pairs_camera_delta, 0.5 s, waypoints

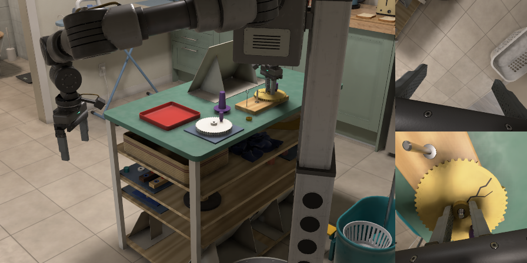R 343 -192 2189, 1 90 44, -49 -38 78, 28. L -348 42 1318, 1 90 44, -23 43 -87, 110. Base. Camera 846, -1 -90 -44

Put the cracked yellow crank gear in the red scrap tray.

R: position x=+0 y=-18 z=-9 grip=-27 | L: position x=+0 y=+0 z=+0 | base forward=+0 left=+0 turn_left=+0.0
